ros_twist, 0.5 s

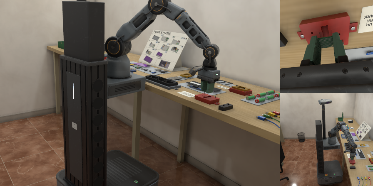R 253 -456 58, 0 -1 -100, 13 99 0, 26. Base. Camera -895 -1142 422, 67 68 -29, 72 -69 4

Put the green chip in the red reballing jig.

twist: {linear: {x: 0.009, y: -0.002, z: -0.042}, angular: {x: 0.00, y: 0.00, z: 0.00}}
gripper: {position: 0.024}
cmd_vel: {linear: {x: 0.000, y: 0.000}, angular: {z: 0.000}}
